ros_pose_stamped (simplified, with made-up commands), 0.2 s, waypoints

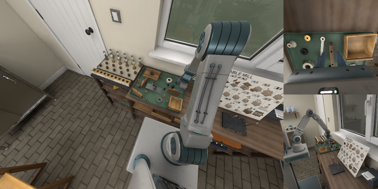R 508 31 85, -1 0 -100, -100 -2 1, 34. Base. Camera -14 174 754, 47 18 -87, 35 -94 0
pose: {position: {x: 0.5077, y: 0.0311, z: 0.0854}, orientation: {x: 0.714, y: -0.700, z: -0.003, w: 0.001}}
gripper: {position: 0.0336}
base: {forward: 0.0000, left: 0.0000, turn_left: 0.000}

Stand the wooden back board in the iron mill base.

pose: {position: {x: 0.5070, y: 0.0415, z: 0.0823}, orientation: {x: 0.720, y: -0.694, z: -0.003, w: 0.000}}
base: {forward: 0.0004, left: 0.0000, turn_left: -0.001}
